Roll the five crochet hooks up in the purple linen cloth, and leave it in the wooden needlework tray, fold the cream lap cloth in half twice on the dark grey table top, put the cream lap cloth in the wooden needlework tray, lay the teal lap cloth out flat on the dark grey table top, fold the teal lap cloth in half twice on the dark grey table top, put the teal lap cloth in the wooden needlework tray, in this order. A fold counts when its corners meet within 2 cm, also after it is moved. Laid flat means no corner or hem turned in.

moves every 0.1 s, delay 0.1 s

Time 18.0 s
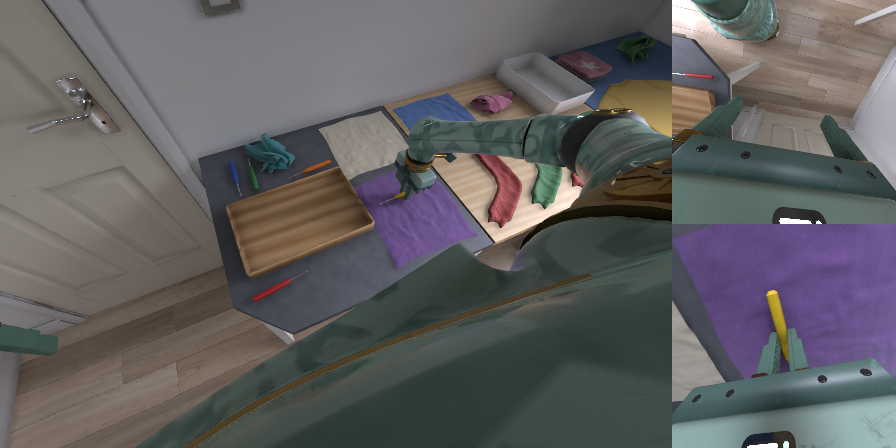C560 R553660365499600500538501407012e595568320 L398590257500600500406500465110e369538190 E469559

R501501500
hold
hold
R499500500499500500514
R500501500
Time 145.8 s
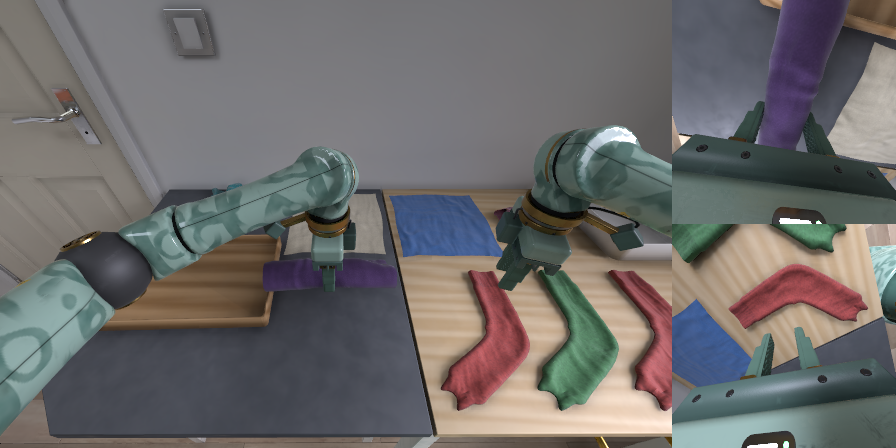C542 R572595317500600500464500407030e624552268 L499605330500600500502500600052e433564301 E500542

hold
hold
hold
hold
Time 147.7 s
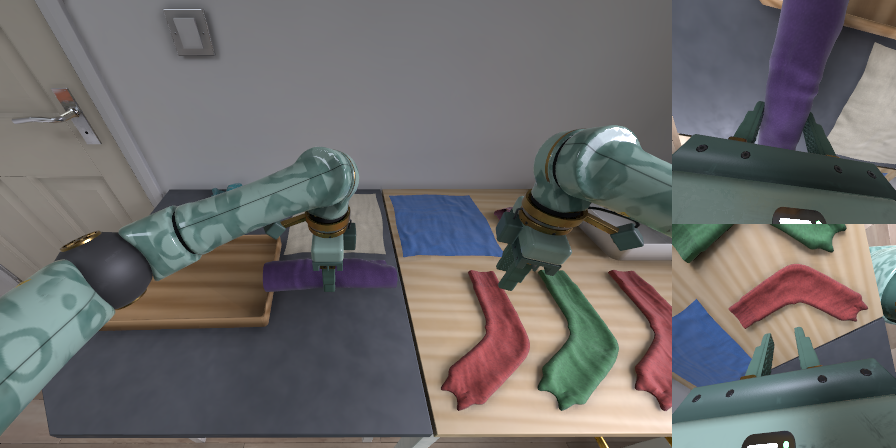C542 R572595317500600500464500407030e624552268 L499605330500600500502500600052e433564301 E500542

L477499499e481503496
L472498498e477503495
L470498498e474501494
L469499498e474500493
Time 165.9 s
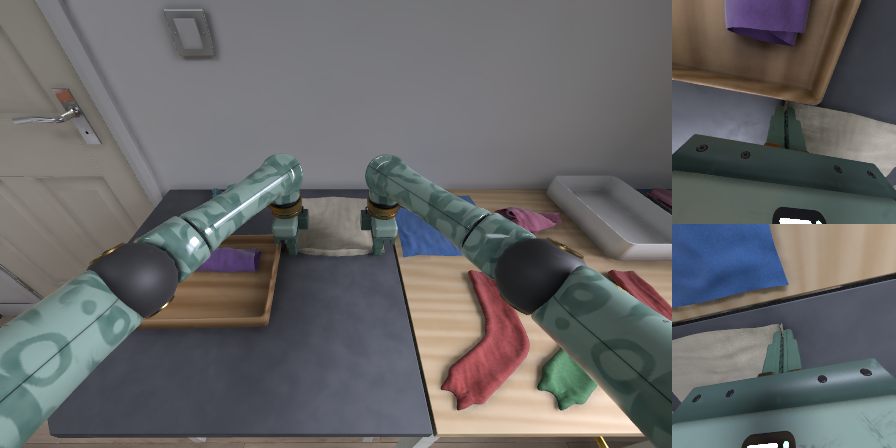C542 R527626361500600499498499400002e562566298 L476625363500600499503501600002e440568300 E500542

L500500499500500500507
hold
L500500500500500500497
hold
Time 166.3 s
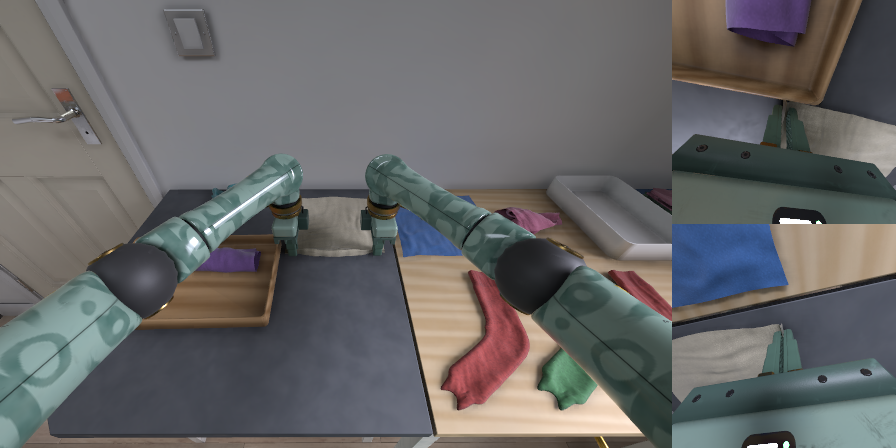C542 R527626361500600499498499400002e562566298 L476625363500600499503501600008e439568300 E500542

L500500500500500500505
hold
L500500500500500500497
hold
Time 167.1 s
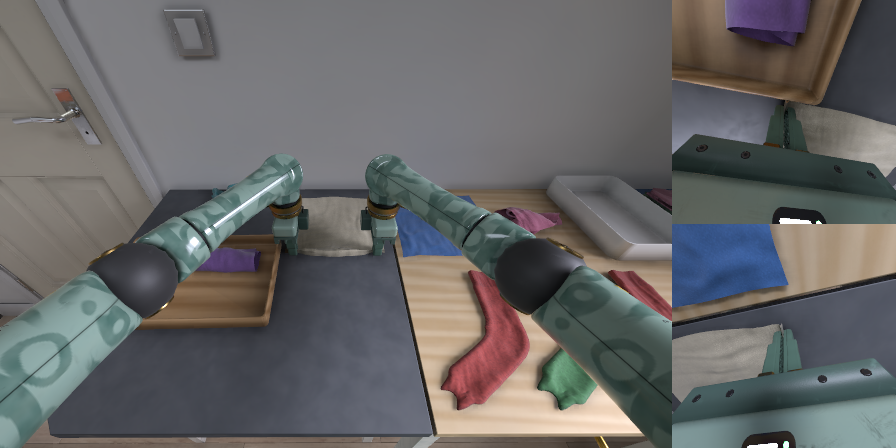C542 R527626361500600499498499400002e562566298 L476625363500600500503500600009e440568300 E500542

L500500500500500500495
hold
hold
hold
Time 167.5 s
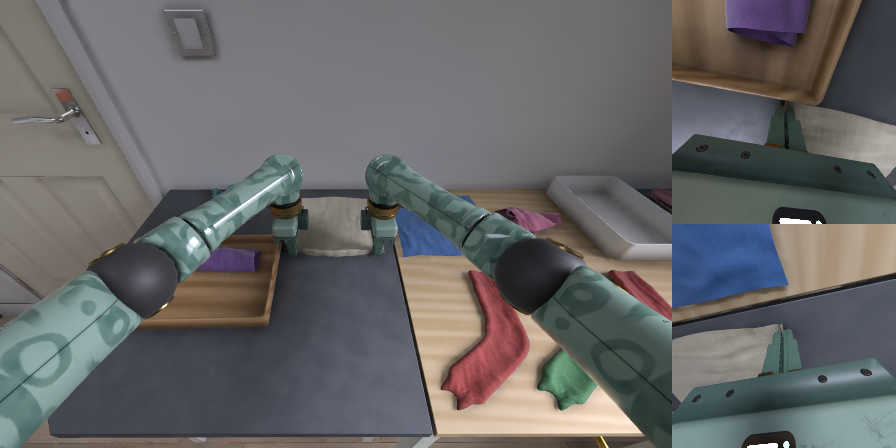C542 R527626361500600499498499400002e562566298 L476625363500600500503500600002e440568300 E500542

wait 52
R500499498 L500499498
R500497496500501500500 L500498495500499500500
R501494494 L500495492
R501492491 L500493490
R500493486501500500500 L500494486
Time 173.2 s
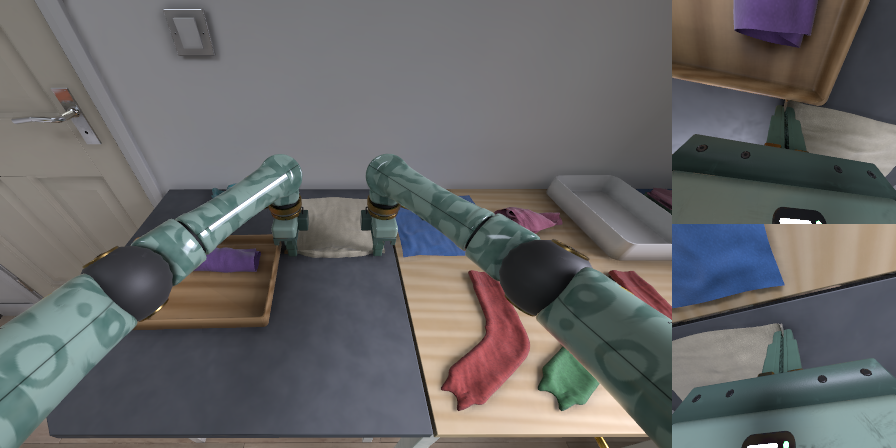C542 R527624359500600499498499400002e564567298 L476624361500600500502500600002e437569299 E500542

R501496482 L501496481
R500497479 L500497478
R500498478 L500498476
R500499476 L500500475
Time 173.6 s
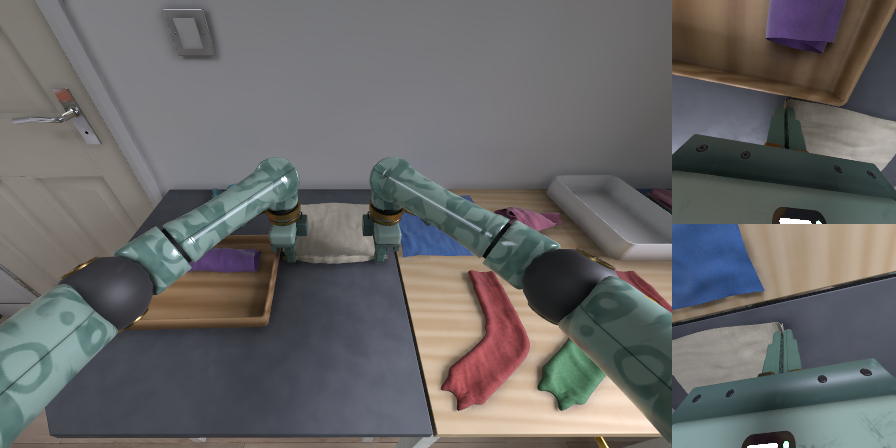C542 R527622352500600501498501400002e572569296 L476622354500600500502500600002e430572297 E500542

R500499475 L500499475
R501499476 L500499475
R501499477 L501499475
R500499476 L501499475
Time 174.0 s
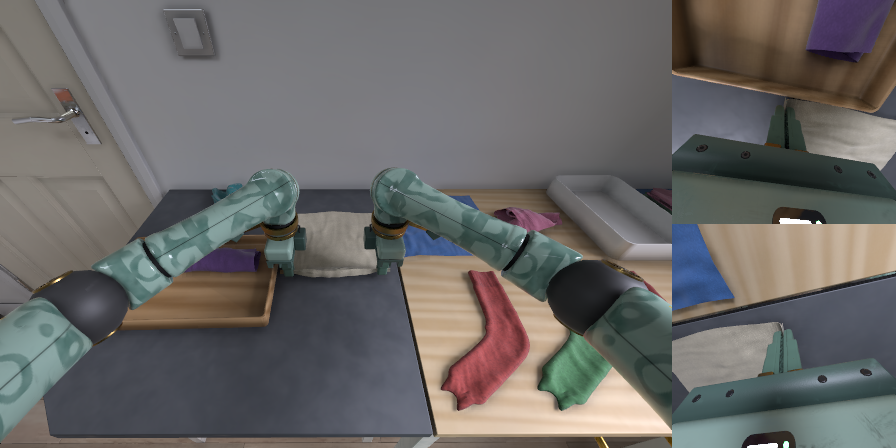C542 R527622340500600500498500400002e582572292 L476622342500600501502499600002e420575294 E500542

R500499475 L500499475
R500499476 L500500475
R500499476 L501499475
R500499476 L500499475
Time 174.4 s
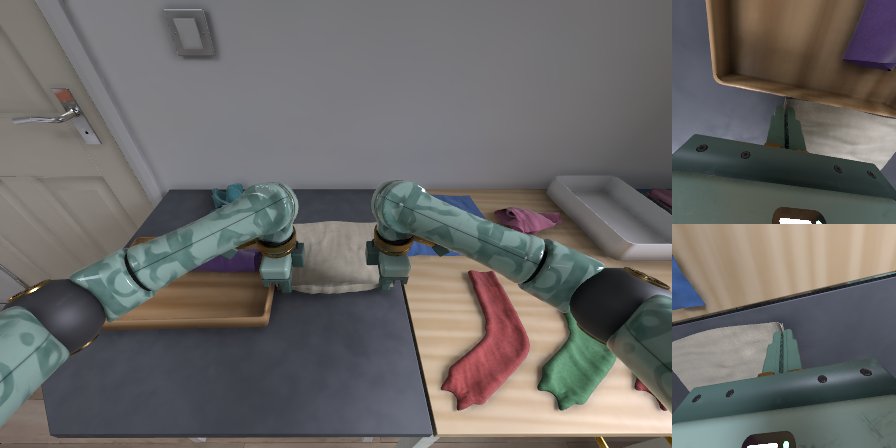C542 R527622331500600500498500400002e586572291 L476621333500600501502499600002e416576292 E500542

R500499476 L500499476
R500499476500500501500 L500499476
R500499476 L501499475499500501500
R500499476 L501499475e494503496
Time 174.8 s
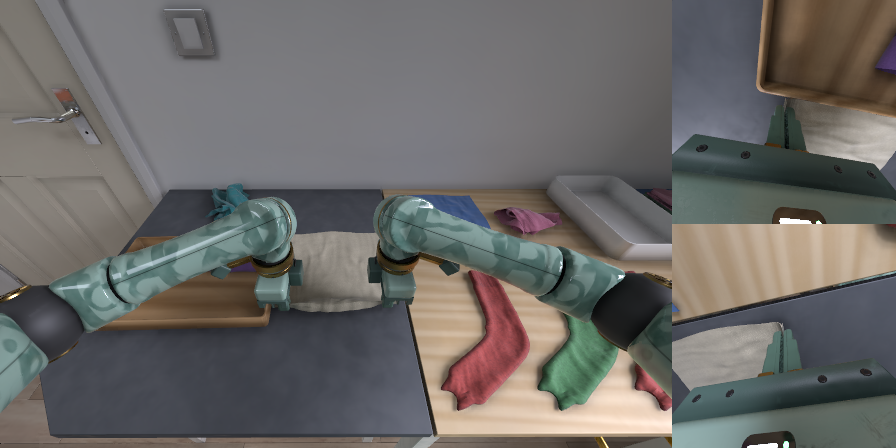C542 R527621321500600500498500400002e591572288 L476621323500600501502499600002e411576290 E500542

R500500476 L500500475
R500501476 L499501476
R500501476 L500501476
R500501476 L500501475
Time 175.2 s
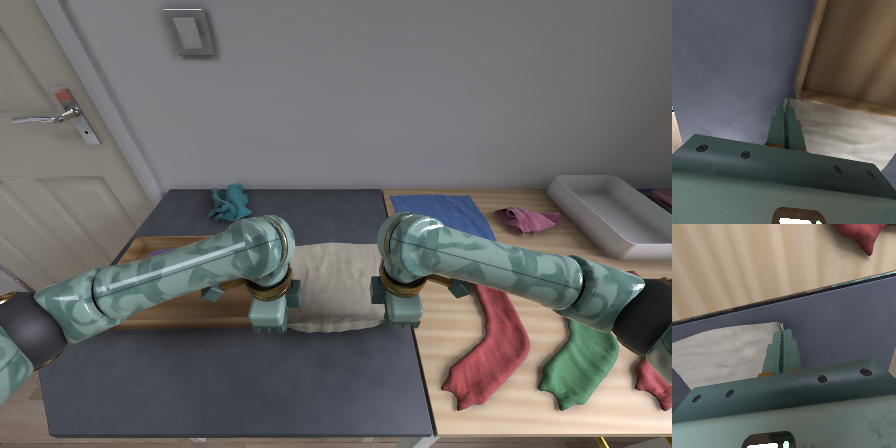C542 R527621310500600500498500400002e595572286 L476621312500600501502499600002e408576289 E500542

R499501476 L500501475
R499501476e503504496 L500500476
R500501476 L500500476
R500501476 L500501476
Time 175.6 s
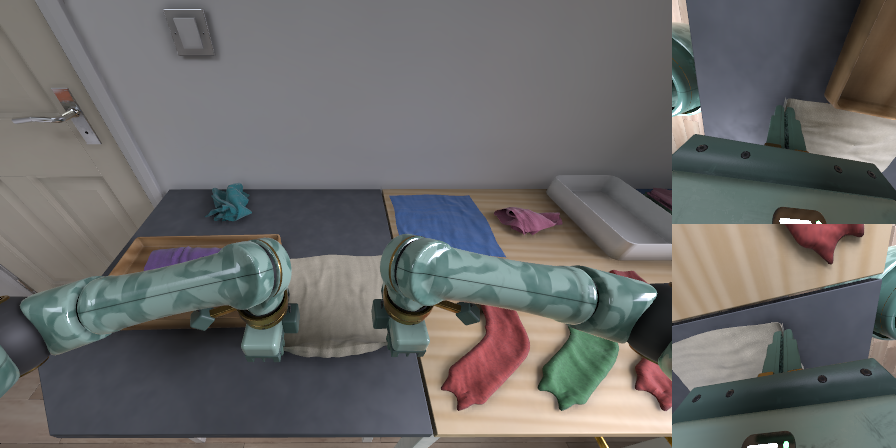C542 R526622300500600500498500400002e597573285 L476622302500600501502499600002e405577287 E500542

R499501476 L500501476
R499501476 L500501476e498504496
R500500478 L500500477e499504496
R500500481 L500500480499500500500
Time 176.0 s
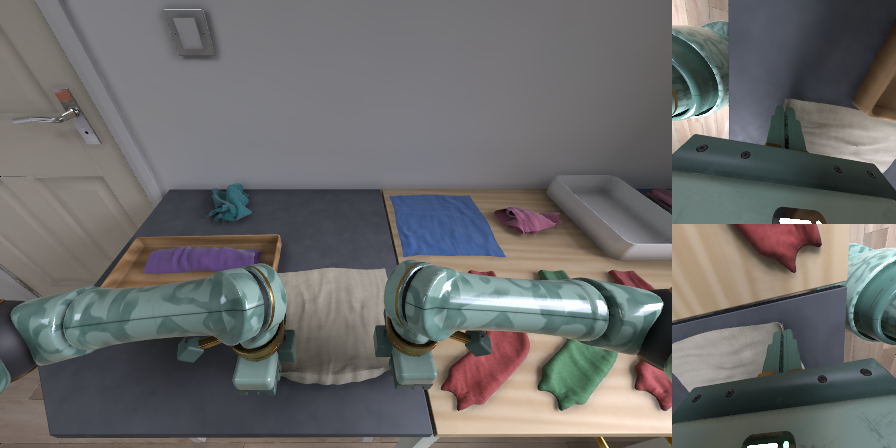C542 R526622290500600500498500400002e598574284 L476622292500600501502499600002e404577286 E500542

R500501485 L500500485
R500501492 L500500492
hold
L500500500
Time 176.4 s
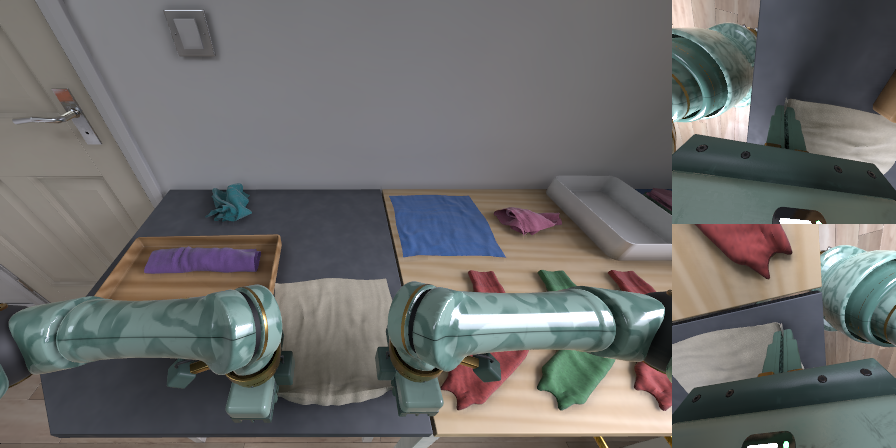C542 R526623284500600500498500400002e598574284 L475622285500600500502500600002e403578285 E500542

hold
hold
hold
R500496501 L500496501
R500492503 L500492503
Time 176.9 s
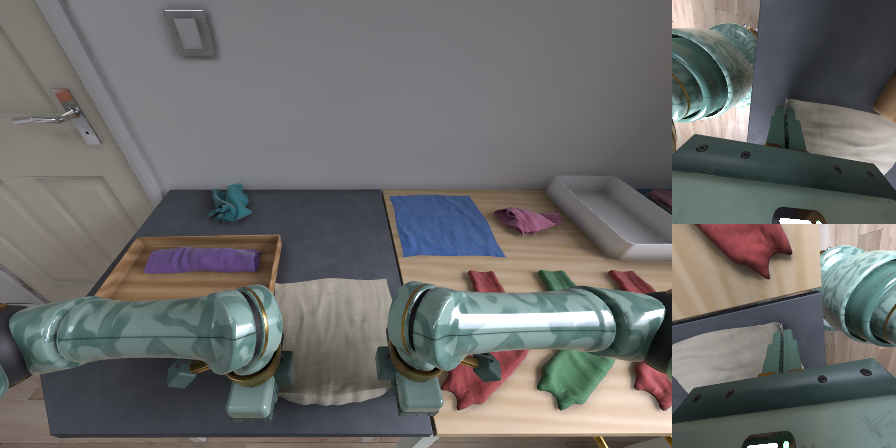C542 R526623284500600500498500400002e598574284 L475623285500600500502500600002e403578285 E500542

R500488505 L500488505
R500486507 L500486507
R500485508499500500500 L500486508499501500500
R500485509498500500500 L500486509498501500500
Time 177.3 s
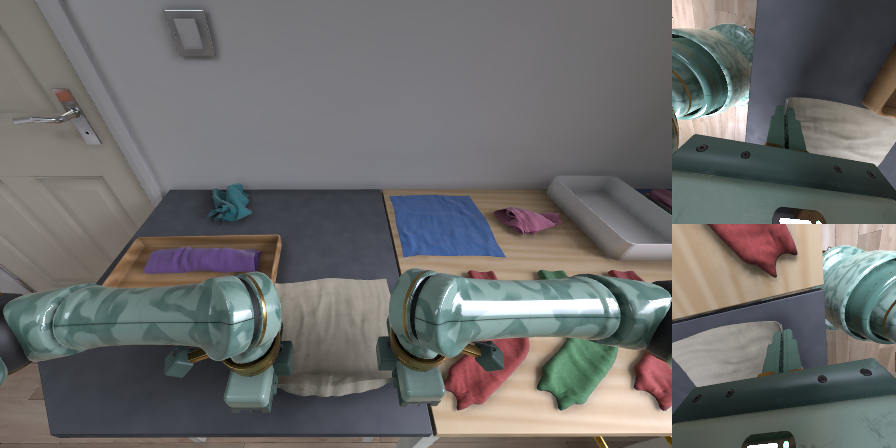C542 R526618287500600500498500400002e598569286 L475617288500600500502500600002e404573288 E500542

R500486509498500500500 L500486510497500500500
R500487510497500500500e498492505 L500487510497499500500
R500487511497500500500e498493504 L500487510497500500500
R500488512497500500500 L500488512497500500500
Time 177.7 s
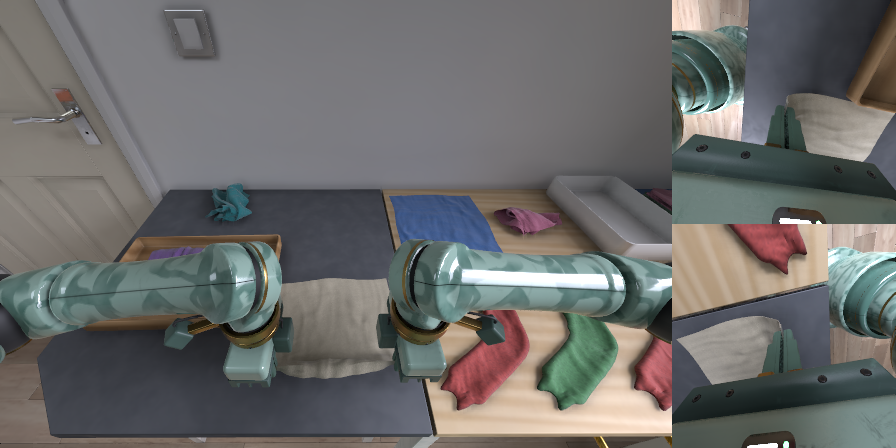C542 R526612290500600496498496400002e598566288 L475612292500600496502504600002e404569291 E500542

R500489512496500500500 L500489512496500500500
R500490512496500500500 L500490512496500500500
R500490513497500500500 L500491513496500500500
R500491513497500500500 L500491514497500500500e504497503
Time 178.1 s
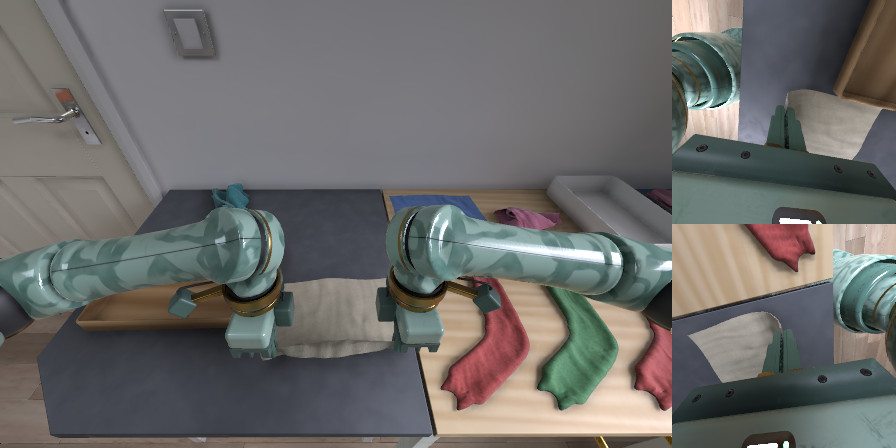C542 R526608296500600491498491400002e597562290 L476607297500600490502510600002e404564293 E500542

R500492514496500500500 L500493514497500500500e504498503
R500494514496500500500 L500495514497500500500
R500496515497500500500 L500495516497500500500
R500497515497500500500 L500496516497500500500
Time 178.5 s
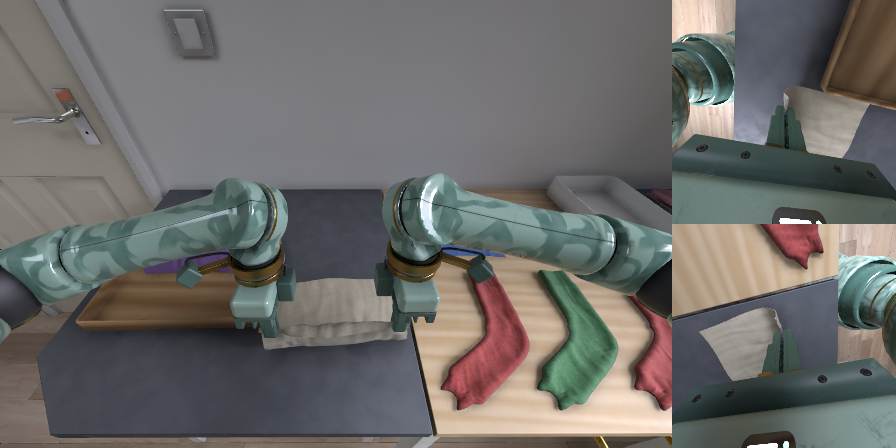C542 R526604302500599485498485401002e595559291 L476604303499599485502515599002e406563294 E500542

R500497515497500500500 L500498516497500500500
R500499515497500500500 L500499515497500500500
R501501515497500500500 L500501515497500500500
R501503514497500500500 L500503515497500500500
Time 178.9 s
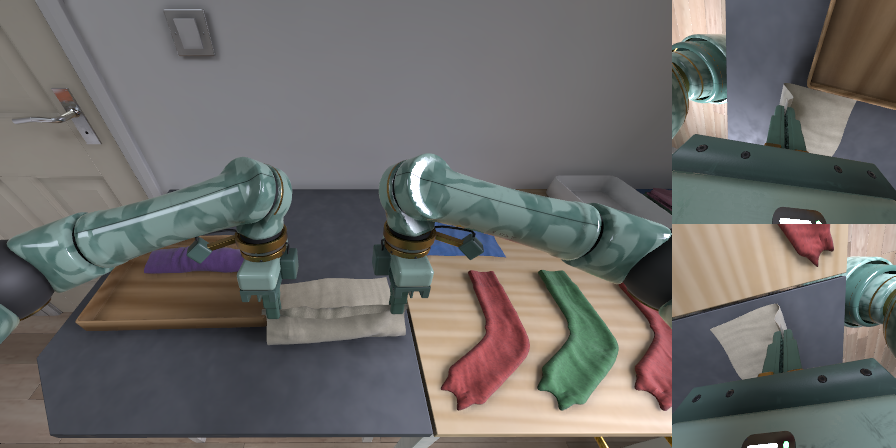C542 R526604309500598480498480402002e593558293 L476603310499598480502520598002e409561296 E500542

R500505514497500500500 L500505515497500500500
R500507514496500500500 L500506515497500500500
R500507514496500500500e490507502 L500507514497500500500
R500507513497500500500 L500507514497500500500
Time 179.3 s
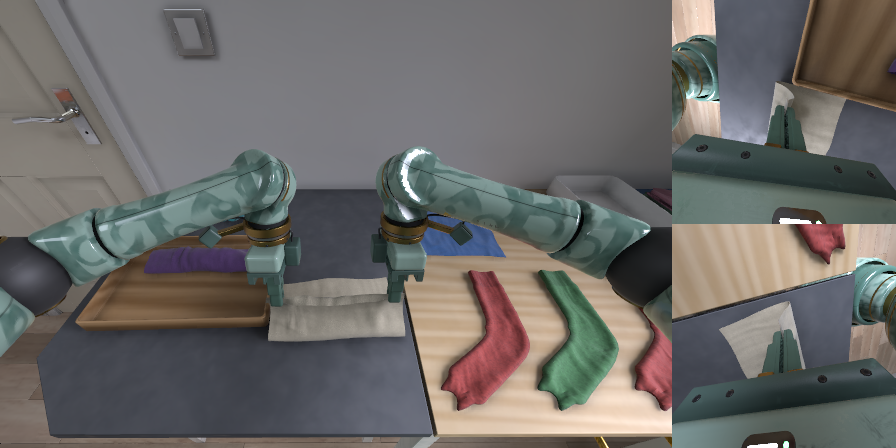C542 R527606315499597475498475403002e590559294 L476606317499597475502525597002e412562297 E500542

R500508513498500500500 L500508513497500500500
R500510512498500500500 L500510512498499500500
R501511511498500500500 L501511511498500499500e510511500
R500512510498500500500 L500512510498500499500
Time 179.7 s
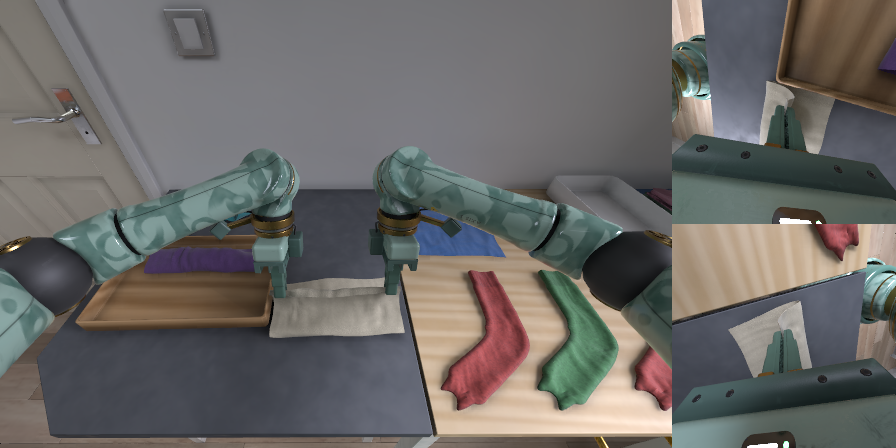C542 R527610321499595470498470405002e585561295 L476609323499595470502530595002e417563298 E500542

R500512510498500500500 L500512510499500500500
R500511509 L500512510499500501500
R501509507499500499500 L500509508499500500500
R500507505 L500507506499500500500
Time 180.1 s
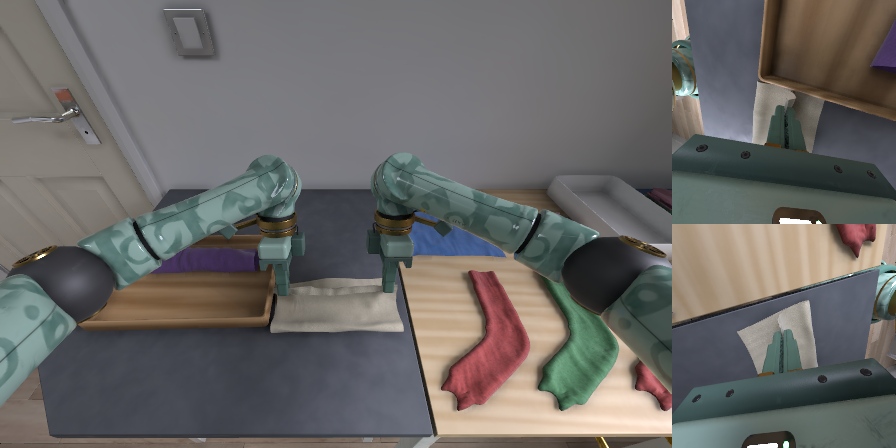C542 R527615326499594467498467406002e580564296 L476615328499594466502534594002e422567298 E500542

R499504503499500500500
R500501501
hold
hold
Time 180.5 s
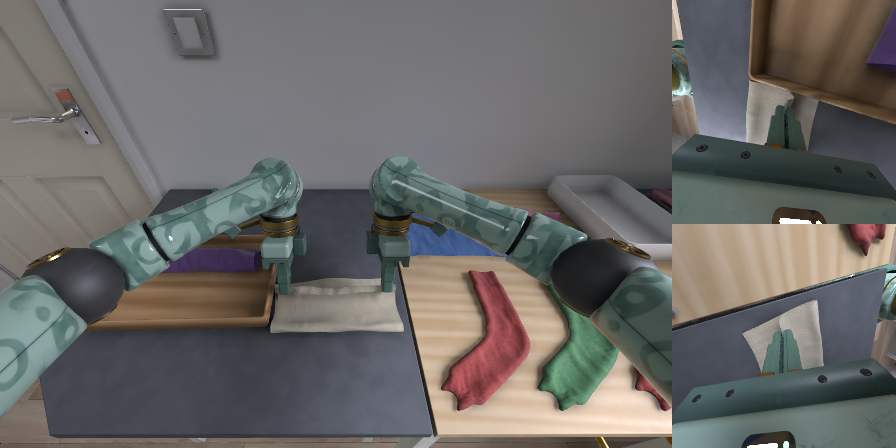C542 R527617328499594466498466406002e579565296 L476617329499594466502534594002e423568298 E500542

R499500501502500500500 L499502501502500500500
R499502503503500500500 L499504502503500500500
R499504505504500500500 L499505502504500500500
R498506506505500500500 L499506502505499500500
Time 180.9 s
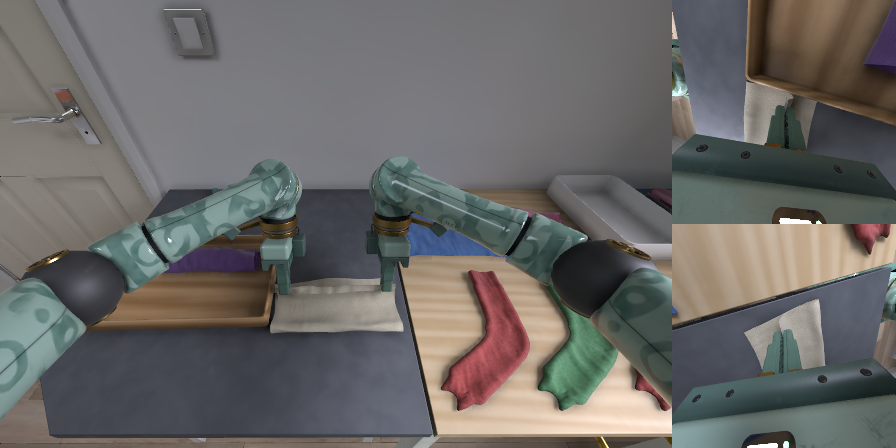C542 R527617328499595468498468405002e579565296 L476618330499595468502532595002e423569298 E500542

R497506505506500500500 L498506502506499500500
R498506505507500500500 L498507502507500500500
R499507505507500500500 L499506502508500500500
R499508504507500500500 L500506501507500500500
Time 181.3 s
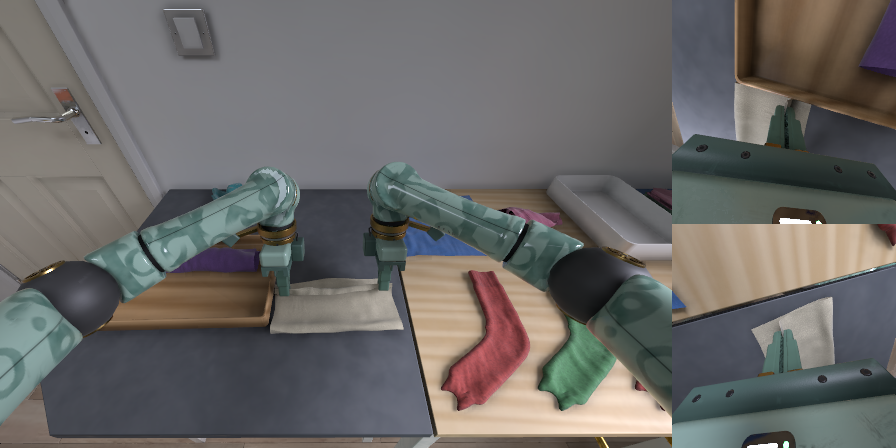C542 R526620331500597476498476403002e579568295 L475621331500597476502524597002e421572296 E500542

R499506504507500500500 L500504501506500500500
R500504503506500500500 L500503500505500500500
R500502501 L499502500503500500500
L499502500
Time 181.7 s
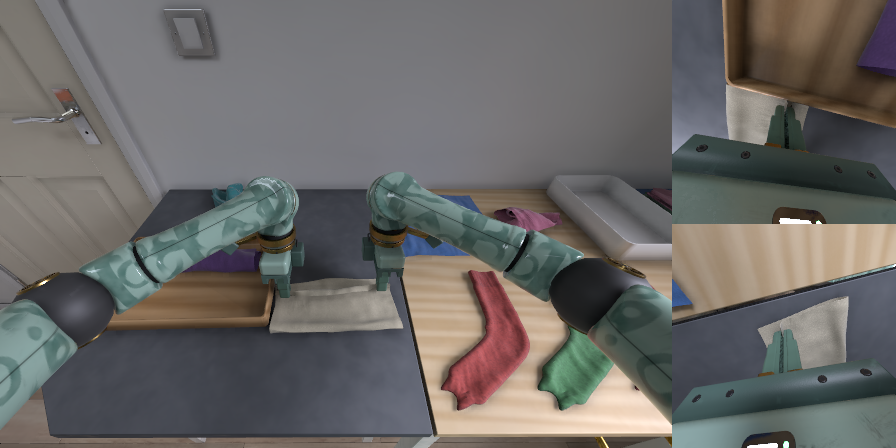C542 R525623333500599486498486401002e580571293 L475622332500599485501515599002e419574294 E500542

hold
hold
hold
R500499500500500500511 L500500499500500500511
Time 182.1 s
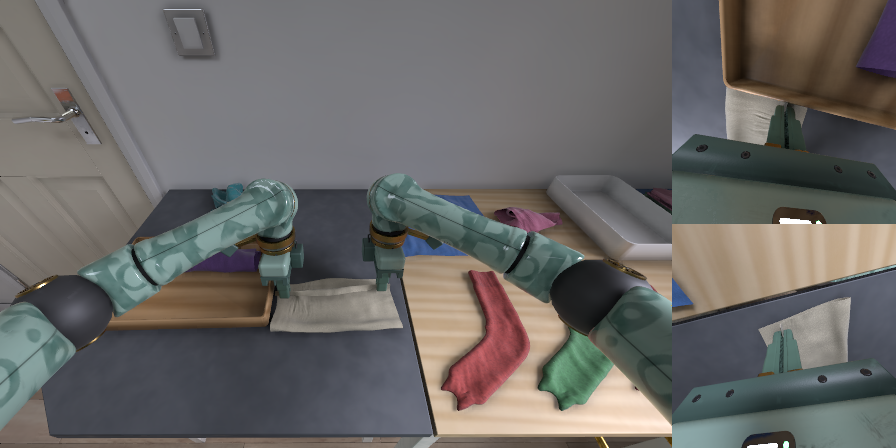C542 R526623333500599486498486401002e580571293 L475623332500599486502514599002e418575294 E500542

hold
L500499500
hold
hold
hold
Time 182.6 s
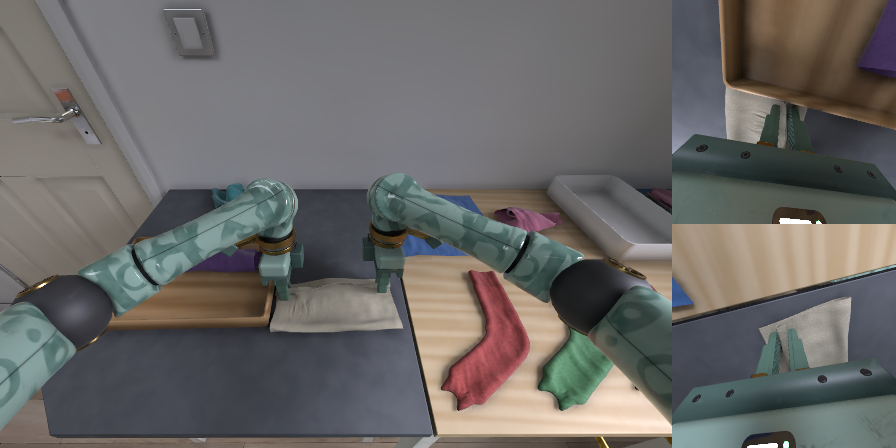C542 R526623333500599486498486401013e580571293 L475623332500599486502514599013e418575294 E500542

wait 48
R500500501502500500500 L500500501502500500500
R500500503505500500500 L500500503504500500500
R500500504507500500500e502507496 L500500504506501500500
R500500506507500500500 L500500506508501500500
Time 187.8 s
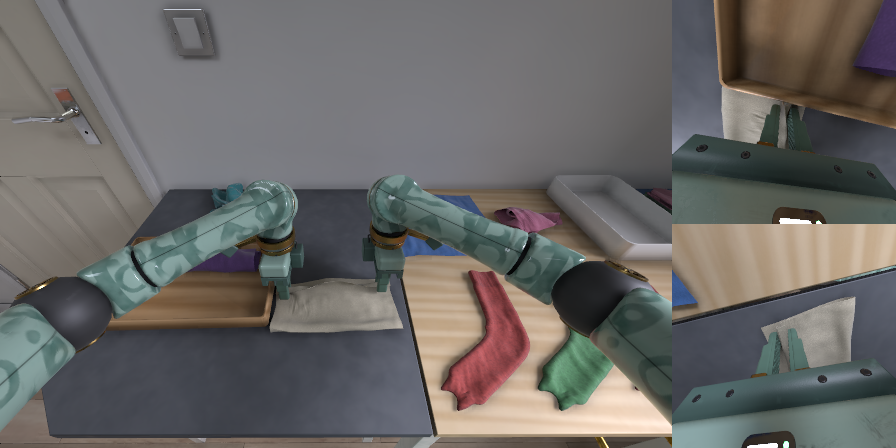C542 R526623334500600491498491400013e580571293 L475623333500599490502510599013e418575293 E500542

R500501507506500500500 L500500507507500500500e500507496
R500501508505500500500 L501500507505500500500
R500500508504500500500 L501500508503500500500
R500499508 L500499509502500500500
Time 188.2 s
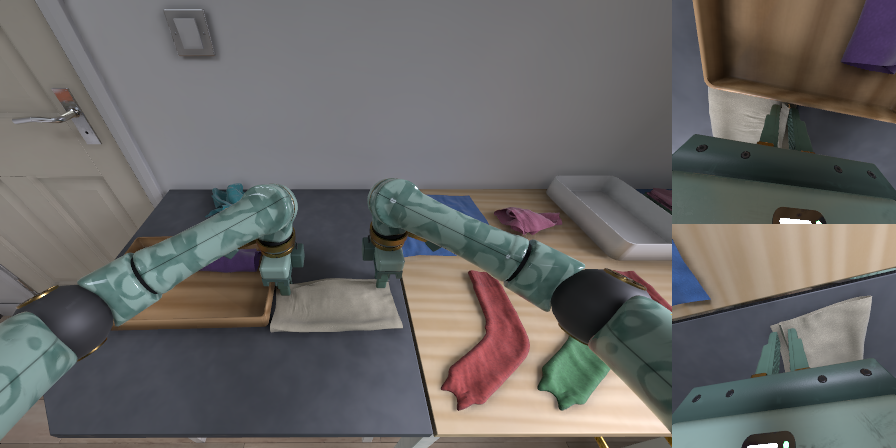C542 R526624337500600499498499400013e581574292 L475624336500600499502501600013e418578292 E500542

R500499508 L500499509
R500499509 L500500509
R500499509 L500499509
R500497508 L500497509
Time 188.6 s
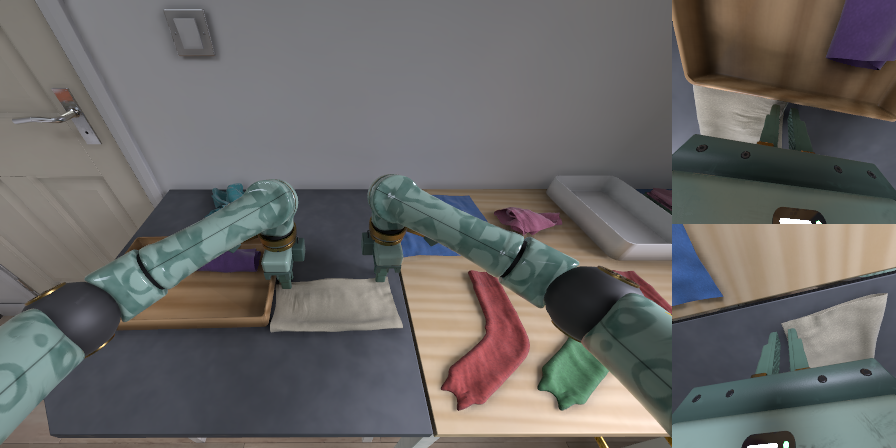C542 R526624341500600500498500400013e579573292 L475624340500600500502500600013e420577293 E500542

R500492507 L500492508
R500487506 L501488507
R500483504 L501484506
R500481503 L501482504
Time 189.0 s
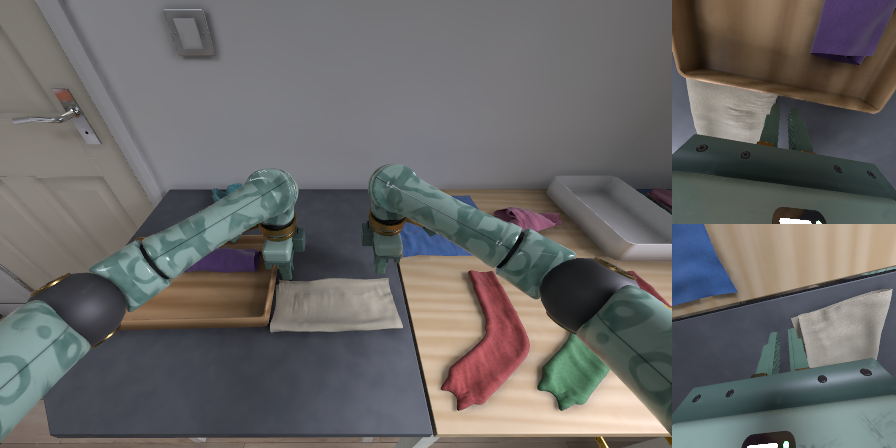C542 R526620344500600500498500400013e577571294 L476620343500600500502500600013e422575295 E500542

R500481502 L500482504
R500482502 L500483504
R500485502 L501485504
R500488502 L501488503
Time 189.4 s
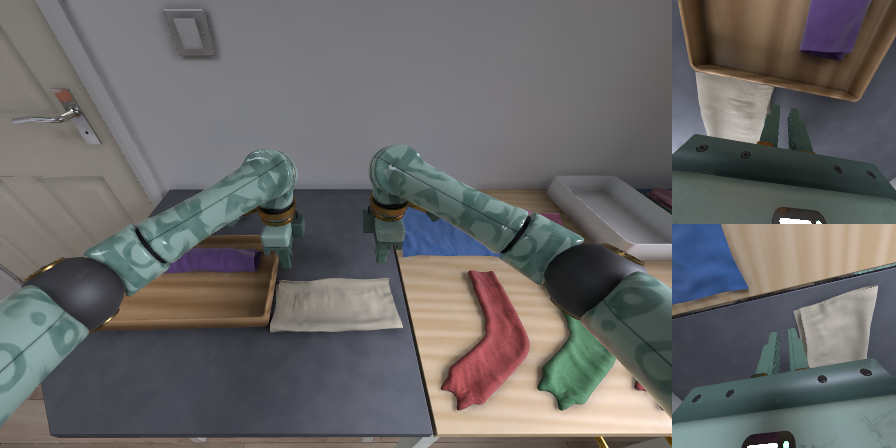C542 R526613346500600500498500400013e577567296 L476613345500600500502500600013e422570297 E500542

R500493500 L500493501
hold
hold
hold
R500499498500504500500 L496498498500499500500
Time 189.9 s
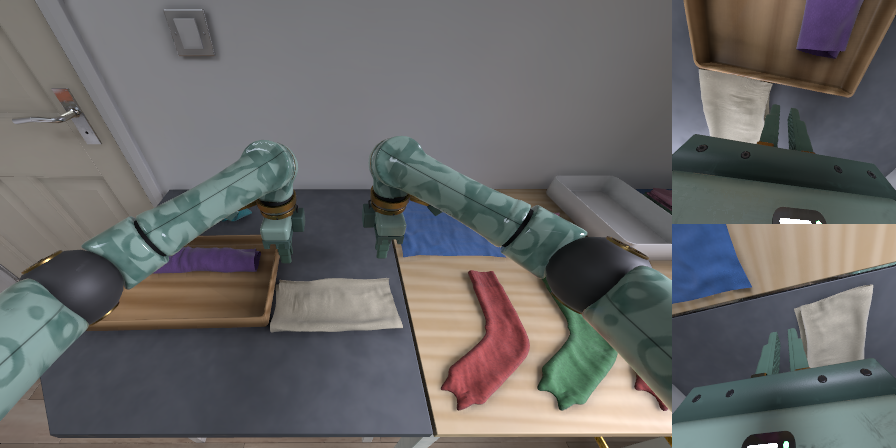C542 R526610346500600500498500400013e577565296 L476610346500600500502500600013e423568298 E500542

R500499496500509500504 L492497496500498500503
R500499494500513500500 L488496495500498500500
R501499493500515500500 L485495494500497500504
R501498492500516500500 L484494493500496500500
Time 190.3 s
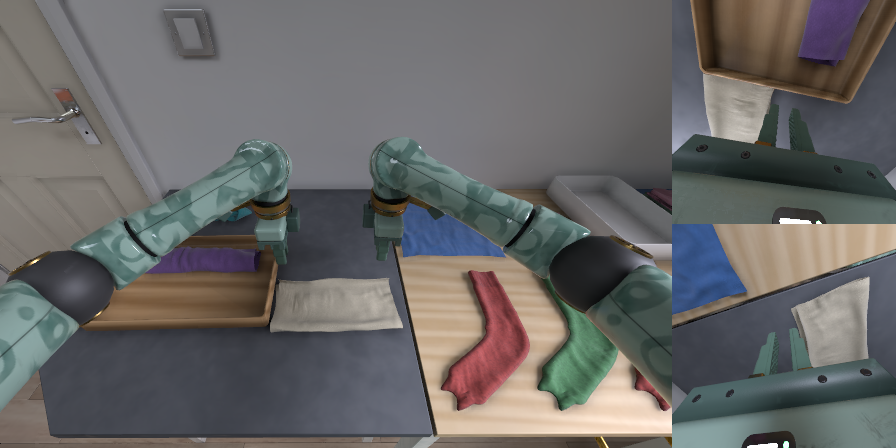C542 R526610345500600500486500401017e578564296 L473609345500600500500500600016e419568297 E500542

R501498492500517500505 L483494493500496500500
R501499492500517501500 L483494493500497500500
R500499492500517501503 L483494493500497500504e485499494
R500499492500517500500 L483494493500496500500
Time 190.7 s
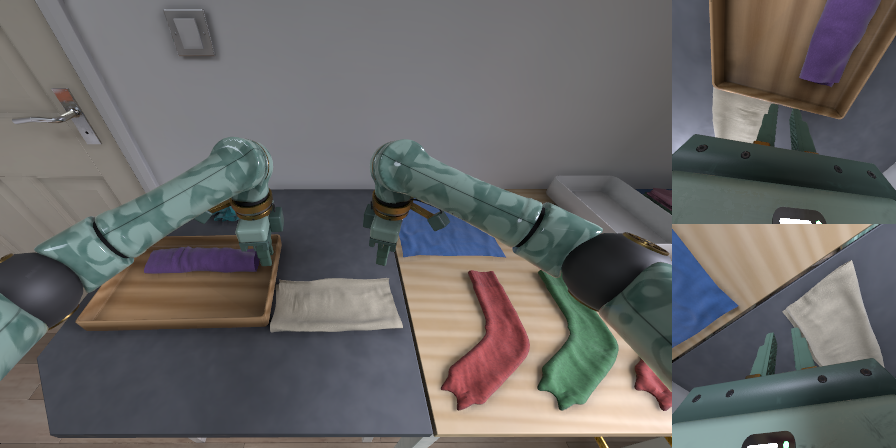C542 R526610342500600500462500408022e581563296 L466607343500600500495500600018e412566295 E500542

R501499492500517500500 L483495493499496500500
R501499491500517500500 L483494494499497501500
R501498492500517500505 L483494493500497501504
R501498492500517500500 L483494493500496500500
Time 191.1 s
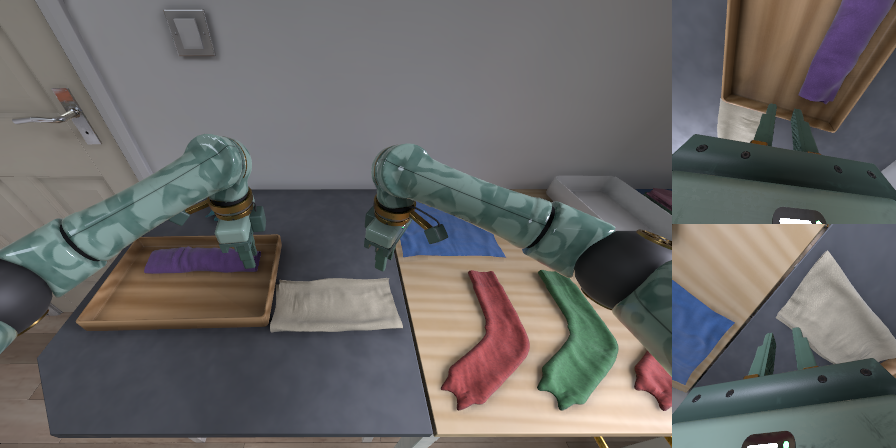C542 R526610338500600500439500420025e584561296 L458605340500600500490500599022e405565293 E500542

R501498492500517501503 L483494493500496500500
R501499492500517501500 L484494493500497500500
R501499492500517500500 L483495493500497500504
R500499492500517500500e504499499 L483494493500496500500
